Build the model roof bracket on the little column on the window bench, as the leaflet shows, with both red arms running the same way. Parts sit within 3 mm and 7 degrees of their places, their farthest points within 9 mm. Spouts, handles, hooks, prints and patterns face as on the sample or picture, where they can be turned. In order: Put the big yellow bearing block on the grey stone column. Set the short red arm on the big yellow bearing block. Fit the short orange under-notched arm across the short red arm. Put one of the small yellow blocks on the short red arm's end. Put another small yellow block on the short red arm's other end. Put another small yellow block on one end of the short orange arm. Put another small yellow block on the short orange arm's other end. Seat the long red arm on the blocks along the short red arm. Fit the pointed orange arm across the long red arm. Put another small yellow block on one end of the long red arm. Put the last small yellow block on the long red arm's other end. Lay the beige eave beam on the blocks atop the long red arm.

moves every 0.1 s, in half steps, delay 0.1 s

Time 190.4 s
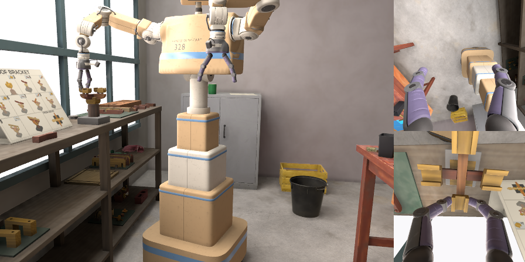C510 R353519684499600503479503402027t500479645i500523646e369421727 L519504575500600500410500544126t500575646i500426647e568425591

R503498502t500516494i500474490
Rt500499500i500499500
Rt500498500i500502500
Rt500496500i500504500
Rt500497500i500504500
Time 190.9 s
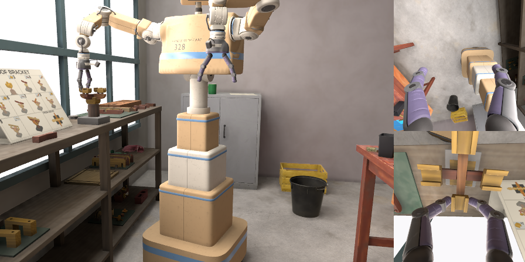C510 R353520684499600503479503402032t500477645i500525646e369421727 L519504575500600500410500544126t500575646i500426647e568425591

hold
Rt500497500i500501500
Ri500501500
R503490502t500497500
R503480502
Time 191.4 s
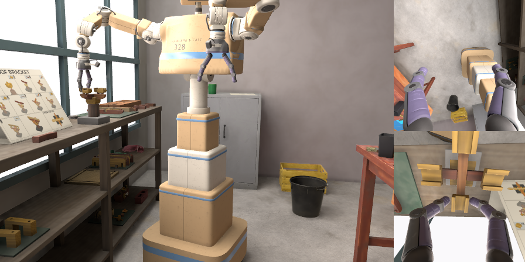C510 R353520684499600503479503402039t500472645i500528646e369421727 L519504575500600500410500544126t500575646i500426647e568425591

R503474502
R503470499
R502476501
hold
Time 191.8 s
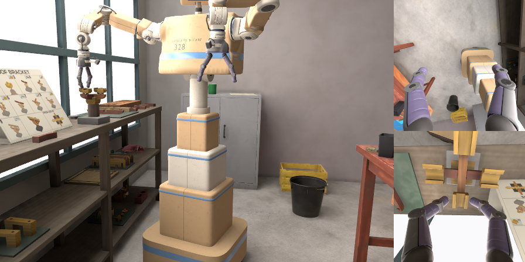C510 R354516684499600503479503402041t500471645i500529646e369419728 L519504575500600500410500544126t500575646i500426647e568425591

R503494502
hold
hold
R505482515t500504500i500496500
R504472534500498500500
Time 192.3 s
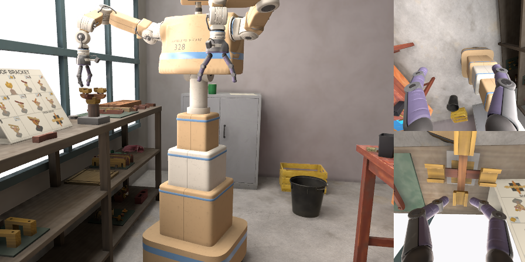C510 R353514684499600503479503402041t500471645i500529646e370419728 L519504575500600500410500544126t500575646i500426647e568425591

R506486568499496502500i500496500e506504564
R509510596499496502500t500503501i500496501e512512584
R511526607498496499500t500503501e519508584
R512532606498494499500t500507499i500489497e528492571
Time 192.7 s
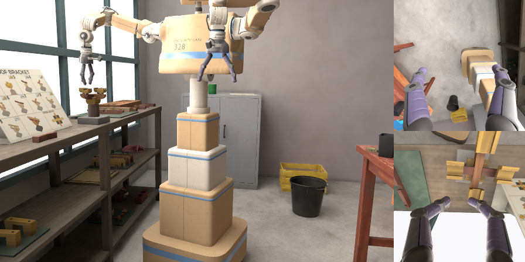C510 R354513696498600503481502402033t500475646i500524647e371420742 L519504575500600500410500544126t500575646i500426647e568425591

R511534607t500502500i500496499e533474555
R514540619502496501500i500501500
R515540624501496498500
R514542626501496498500i500503501
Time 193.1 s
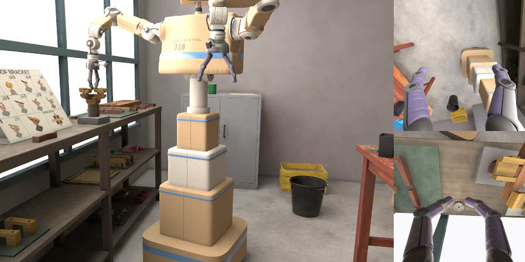C510 R356521718499600501484501401023t500479646i500519646e378416755 L519504575500600500410500544126t500575646i500426647e568425591

R513540623500496500500
R512540620500496500500
R512540620500496500500
R514540619500496500500
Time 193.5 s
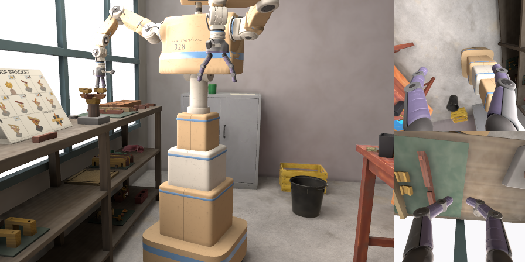C510 R358530744500600500488500401026t500478646i500521647e384413762 L519504575500600500410500544126t500575646i500426647e568425591

R513546611500496500500
R512556596500496500500
R509558563
R505552525500498500500
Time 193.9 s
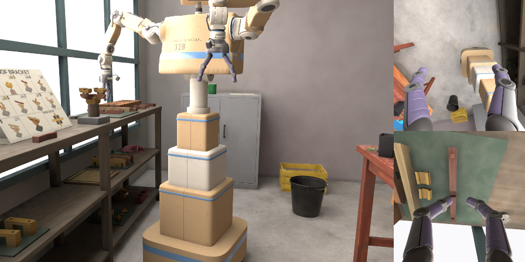C510 R360540766500600500491500400027t500478646i500521647e384419766 L519504575500600500410500544126t500575646i500426647e568425591

R504534505
hold
R503498502
hold
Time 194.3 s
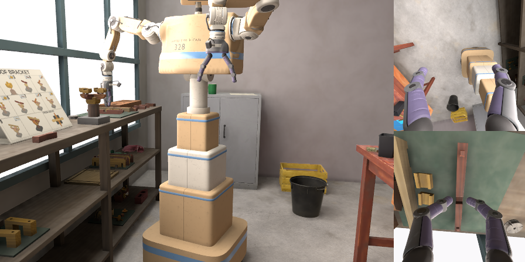C510 R360548769500600500492500400027t500478646i500521647e381425766 L519504575500600500410500544126t500575646i500426647e568425591

hold
R503506499
R501514498
R501524498502502501500
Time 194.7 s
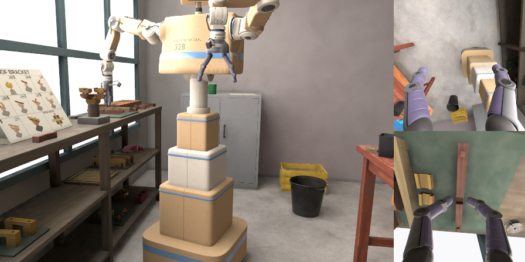C510 R360549769500600500492500400027t500478646i500521647e381426766 L519504575500600500410500544126t500575646i500426647e568425591

R501530498
R503530499
R502522501
R503512502
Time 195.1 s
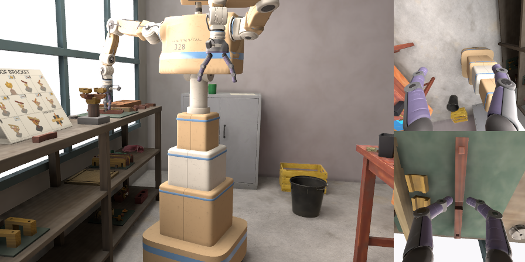C510 R360555768500600500491500400027t500478646i500521647e379431764 L519504575500600500410500544126t500575646i500426647e568425591

hold
hold
Rt500502500i500497500
Rt500509500i500491500
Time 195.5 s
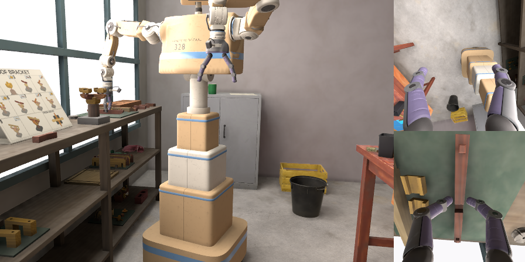C510 R360557769500600500491500400026t500478646i500521647e378433764 L519504575500600500410500544126t500575646i500426647e568425591

Rt500510497i500485495
Rt500505500i500494500
Rt500507497i500489496
Rt500520491i500473486
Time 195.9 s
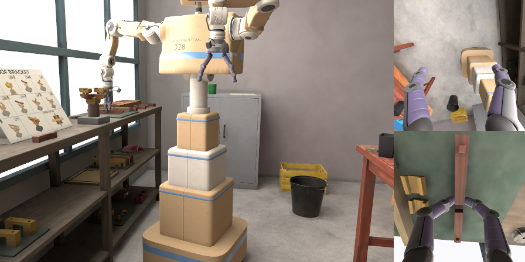C510 R360557769500600500491500400015t500484646i500516647e378433764 L519504575500600500410500544126t500575646i500426647e568425591

Rt500530483i500459473
R502482501t500531482i500457471
R502462501
R503436499500496500500i500457471
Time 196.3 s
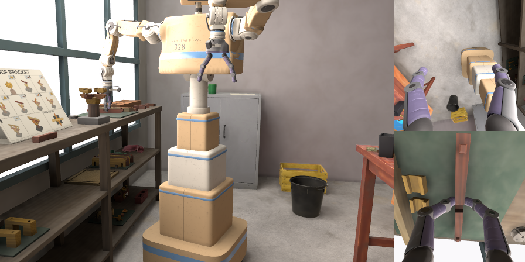C510 R360555769500600500491500400012t500486645i500515646e378432764 L519504575500600500410500544126t500575646i500426647e568425591

R504416493500488500500
R505414474502478501500t500529483
R506426454502472501500
R505446448502474501500
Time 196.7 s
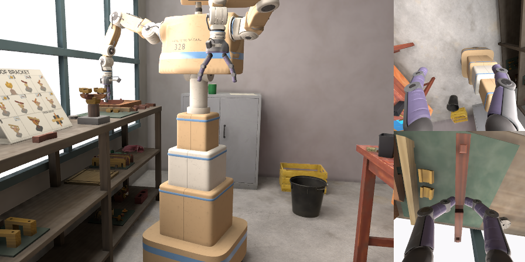C510 R360540765499600501502501400012t500486645i500515646e384419766 L519504575500600500410500544126t500575646i500426647e568425591

R505462456500478500500
R503478473500486500500
R504490491
hold
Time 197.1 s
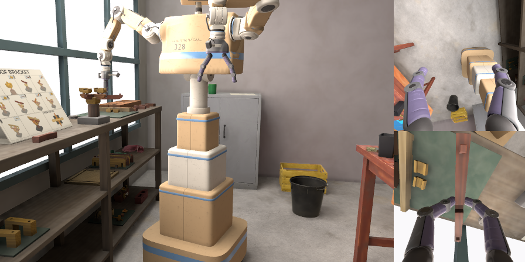C510 R361533757499600502515502401012t500486645i500515646e386412764 L519504575500600500410500544126t500575646i500426647e568425591

hold
R504484479500492500500
R506470454502482501500
R509456424502470501500
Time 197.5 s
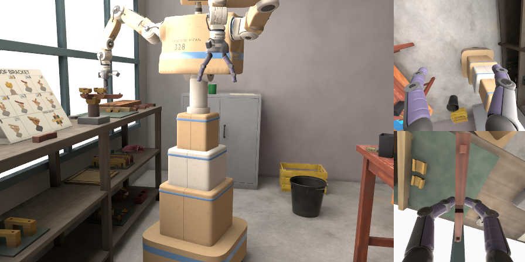C510 R361531754499600502519502402012t500486645i500515646e386411763 L519504575500600500410500544126t500575646i500426647e568425591

R510446404503460502500
R510438392503454502500
R511436388503454502500
R510436385502454501500
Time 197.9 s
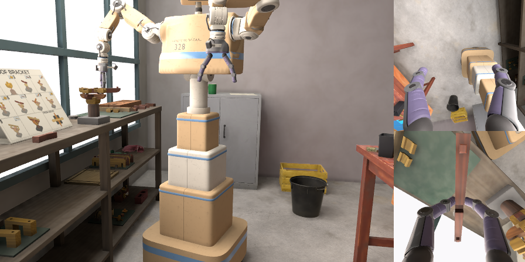C510 R362521734496600504546506411012t500486645i500515646e386406758 L519504575500600500410500544126t500575646i500426647e568425591

R510434382502450501500
R510434382501450503500
R511436383501452503500
R513436382499452504500
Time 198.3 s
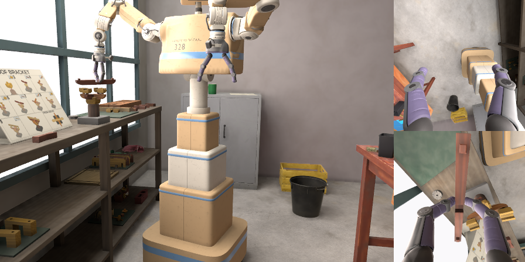C510 R364508710493600505573508433012t500486645i500515646e384401747 L519504575500600500410500544126t500575646i500426647e568425591

R511444383499450504500e496478421
R510482404498448503500e488498427
R507526431498448503500e479516436
R503550462498462503500e475528450
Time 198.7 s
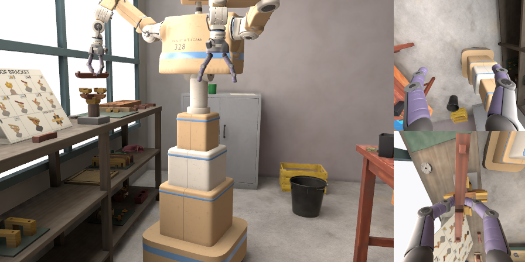C510 R366501688489599503592511463012t500486645i500515646e382397732 L519504575500600500410500544126t500575646i500426647e568425591

R502550487499478502500
R502530501
R502508504497498501500
hold
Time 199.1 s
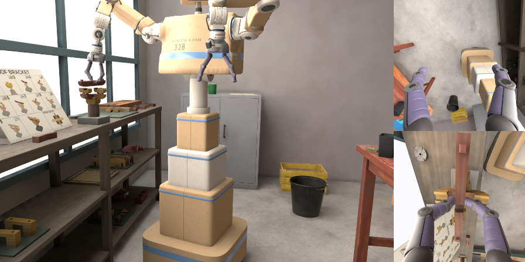C510 R366510685488599501597512477012t500486645i500515646e378402725 L519504575500600500410500544126t500575646i500426647e568425591

hold
R503498499
R503502499
R502506501
